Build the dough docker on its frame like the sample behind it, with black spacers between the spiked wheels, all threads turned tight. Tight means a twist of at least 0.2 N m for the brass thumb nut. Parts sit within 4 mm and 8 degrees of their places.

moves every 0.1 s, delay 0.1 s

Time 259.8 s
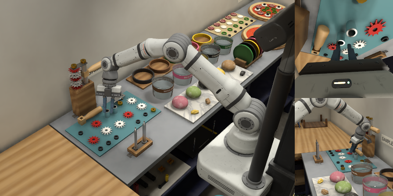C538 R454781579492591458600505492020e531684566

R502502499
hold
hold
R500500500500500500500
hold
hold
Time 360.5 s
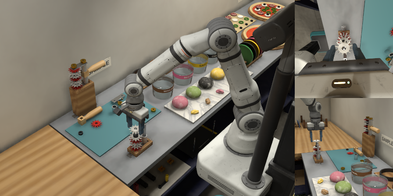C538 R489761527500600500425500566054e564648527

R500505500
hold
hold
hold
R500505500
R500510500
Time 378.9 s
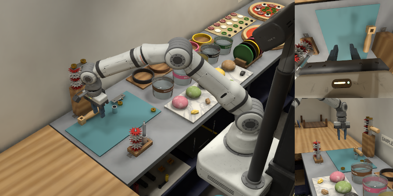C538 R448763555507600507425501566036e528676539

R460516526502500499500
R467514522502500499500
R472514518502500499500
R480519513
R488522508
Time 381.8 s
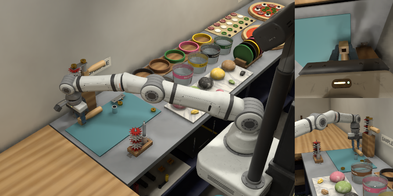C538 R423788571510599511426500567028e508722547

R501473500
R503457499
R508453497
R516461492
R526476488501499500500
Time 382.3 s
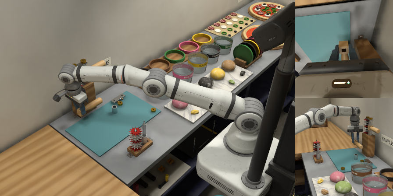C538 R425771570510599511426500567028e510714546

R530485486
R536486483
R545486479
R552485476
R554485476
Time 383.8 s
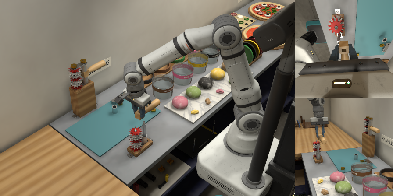C538 R495750539509599512425499566028e568647529

R507515497
R502518499
R501513500
R500506500
hold
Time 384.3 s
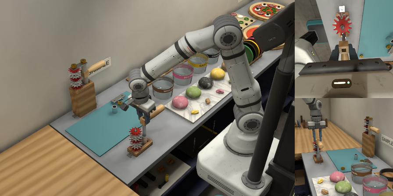C538 R498757538510599511425500566028e569646529

hold
hold
R500501500
R500503500
R500506500
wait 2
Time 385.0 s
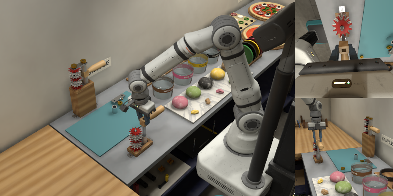C538 R498759538510599511425500566028e568647529

hold
R500511500
R500522500
R500530500
R500530500
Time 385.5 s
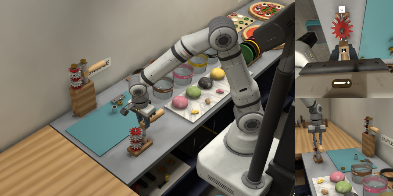C538 R498765538510599511425500566028e565648529

R501526500
R501518500500500500510
R500509500
hold
R500500500
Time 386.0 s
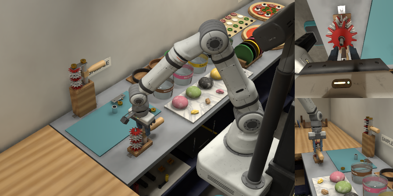C538 R498775538510599511425500566037e558651529

hold
hold
R500487500
R500473500
R500456500
R500448501500500500496
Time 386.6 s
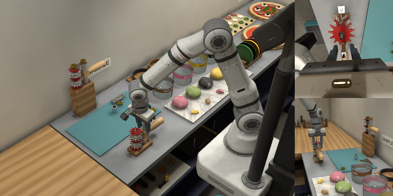C538 R498768538510599511425500566038e561650529

R495448507
R490458516499500500500
R480485529498500501500
R473510539497500502500
R469525544497500502500
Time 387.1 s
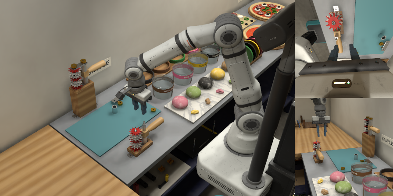C538 R494749544508599510425500566034e570646531

R469527545498500503500
R470527544498500503500
R470527544498500503500
R469528545497500503500
R469527545497500503500
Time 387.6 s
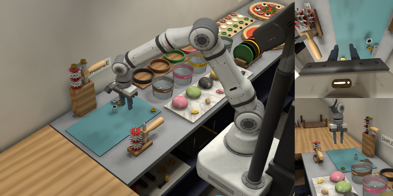C538 R478762566505600505425500566034e552656542

R470526544498500503500
R471525542498500503500
R476521535
R483516526499500502500
R491508513
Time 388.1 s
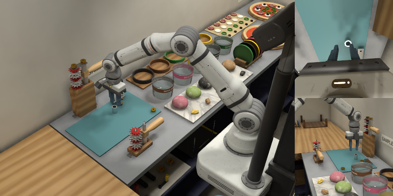C538 R463774587501600500425501566034e538671556

hold
hold
R500500500
R500501500
R500507500
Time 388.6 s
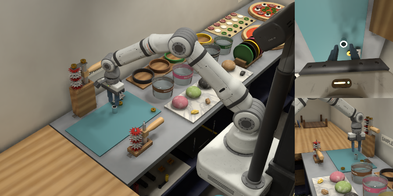C538 R460777591500600500425500566034e536674558

R501514499
R501519499
R501520499
R500515500
R500510500
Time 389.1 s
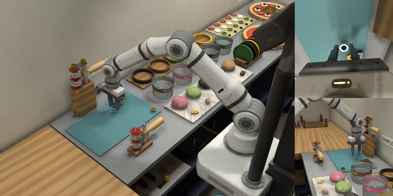C538 R461784590500600500425500566034e534677559

hold
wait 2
R500500500500500500486
R500500500
hold
hold
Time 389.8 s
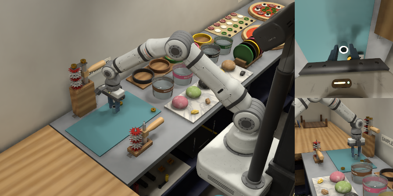C538 R461786590500600500425500566034e533678559

hold
hold
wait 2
R502488498
R504476494
R513467481
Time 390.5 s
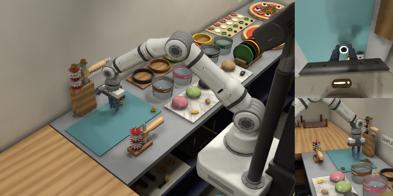C538 R461786590500600500425500566025e533677559

R521467468
R527469459
R529472457
R530475457
R530475457
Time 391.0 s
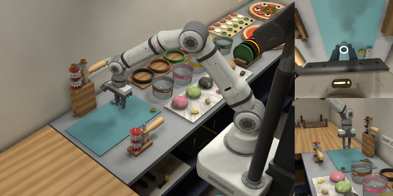C538 R471769575499600500425499566025e546662549

R530474456
R530474456
R530474456
R530475456
R528477459
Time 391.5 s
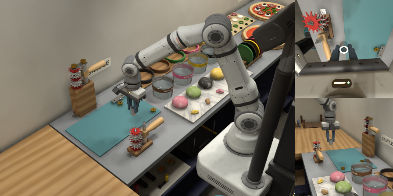C538 R487756553499600500425499566025e564649536

R524482465
R516494476
R509507486
R503516494
R501517498
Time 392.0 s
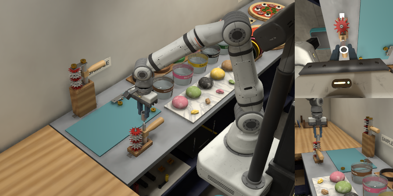C538 R498751538500600500425500566025e577644530

R501511500
R500504500
hold
hold
hold
R500500501
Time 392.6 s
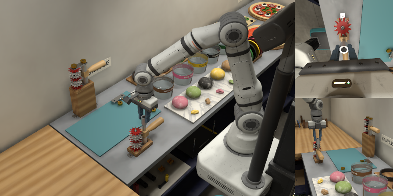C538 R498756537500600500425500566025e574645531

R500502501
R500504500
R500506500
R500504500
hold
hold
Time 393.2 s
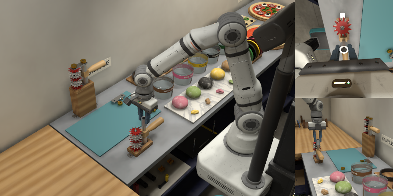C538 R498758537500600500425500566025e573645531

R501509500
R500518500
R500521500
R500516500500500500510
R501508500
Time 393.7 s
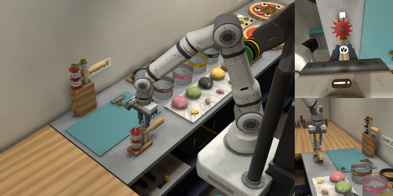C538 R498764537500600500425500566025e570646531

hold
R500500500
hold
hold
R500487500
R499475502500501500540
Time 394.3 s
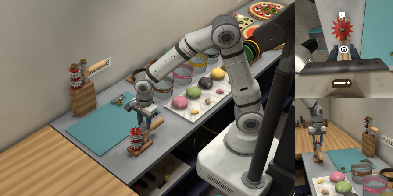C538 R498766537500600500425500566035e568647531

R496469509500504500540
R493472518500509500540
R489483525499514500540
R488494527499518501534
R487503530499520501500
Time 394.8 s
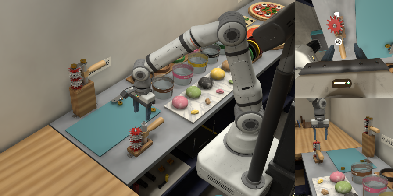C538 R495753544499600499433500574065e573645533

R486507532500520501500
R485511535500520501500
R484513537500520501500
R484514538500520501500
R485515537500520501500
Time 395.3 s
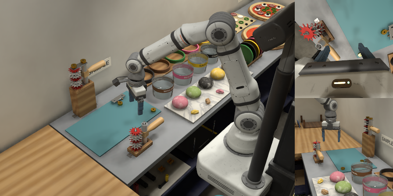C538 R487757560497600499463500593090e565649539

R485515535500520501500
R485514534500520502500
R485514534501520502500
R486514534501520501500
R486514534500520501500
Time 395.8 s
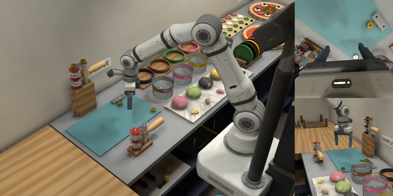C538 R480764577495600499494501600090e555656549

R485514534500520502500
R485514534501520502500
R486514534501520501500
R486515534501520501500
R486514534501520501500
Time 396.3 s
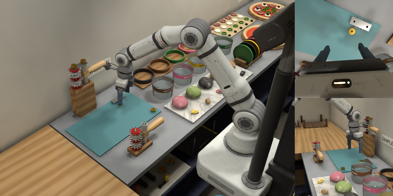C538 R472772596493600502533500594090e546665558

R485514533501520501500
R486513532501519501500
R489512527501516501500
R492508519501512501500
R496504510
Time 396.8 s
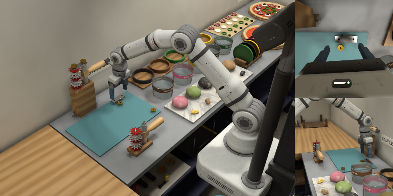C538 R464779612493600505562500578090e539676567

hold
hold
hold
hold
hold
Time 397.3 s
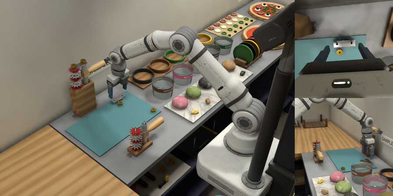C538 R463780615493600506566500575090e538678569

R500506500
R500514501
R500519501
R500519501
R501515500
R501510500
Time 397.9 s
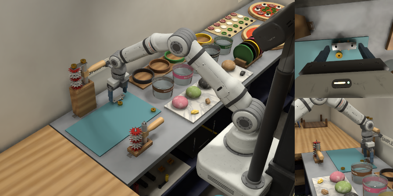C538 R463787615493600506566500575090e536681570

R500504500
hold
hold
R500499500500500500483
hold
hold
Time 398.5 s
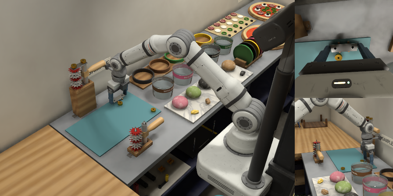C538 R463789615493600506566500575090e535682570

hold
hold
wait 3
R501489497
R502479493
R506471479
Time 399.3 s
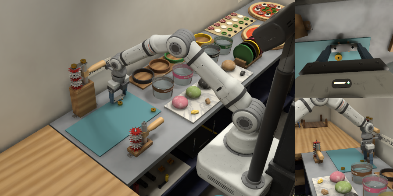C538 R463788615493600506566500575081e536681570

R510472465
R513475454
R514479450
R515481449
R514482450
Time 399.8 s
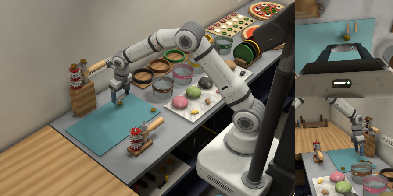C538 R468775597492599507566500575081e543667559

R514482450
R514482450
R515481450
R515481450
R514481450500499500500
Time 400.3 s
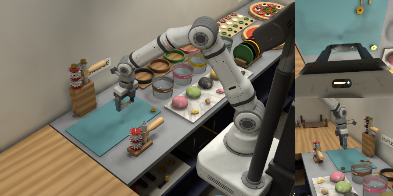C538 R476766572492599507566500575081e554655544

R514482449
R514482450
R514483453
R511486462
R507490472
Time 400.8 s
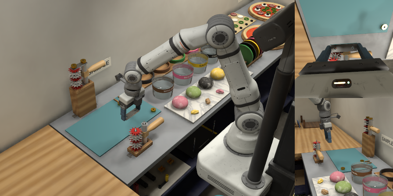C538 R483758549492599507565500576081e566648533

R504495486
R501497495
R500499500
hold
R501500499
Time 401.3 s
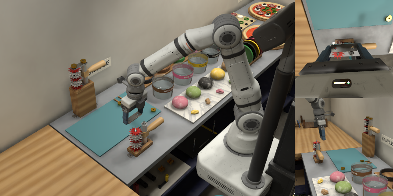C538 R486754539492599506565500576081e569646530

R508501493
R516502486
R519504483
R516506486
R508505492500500499500
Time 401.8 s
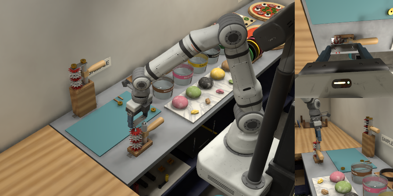C538 R491755535492599507565500576081e573645529

R503502497
hold
hold
R500500500
R500501500
R500504500
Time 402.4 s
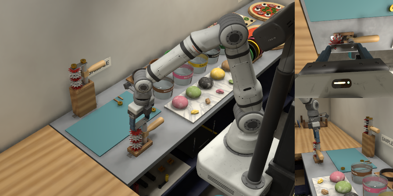C538 R493757533493600507565500576081e573645528

R501506501
R500505500
R500502500
hold
hold
R500502500
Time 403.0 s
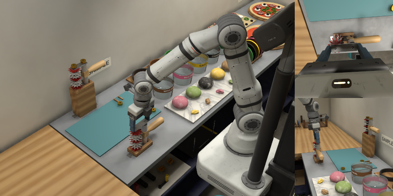C538 R493759533493600507565500576081e572645528

R500504500
R500506500
R500505500500500500510
R501503500
hold
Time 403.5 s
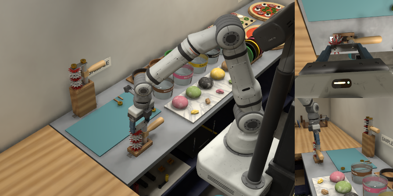C538 R493761533493600507565500576081e571646528

R500500500
hold
hold
R501487502
R502476505500499500460
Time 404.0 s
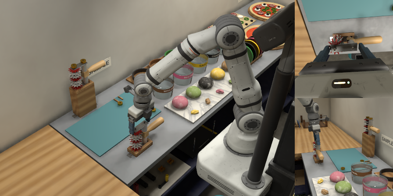C538 R493761533493600507565500576091e571646528

R505475518499493500460
R509485531499486499460
R510497540499482498460
R512508542499480498460
R512517545499480498500
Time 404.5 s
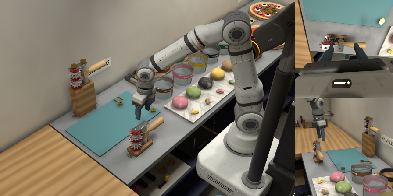C538 R497754546493600504549500587059e577644531

R513524548499480498500
R513527549499480498500
R513527546500479498500
R512526545500479498500
R512527545500479498500
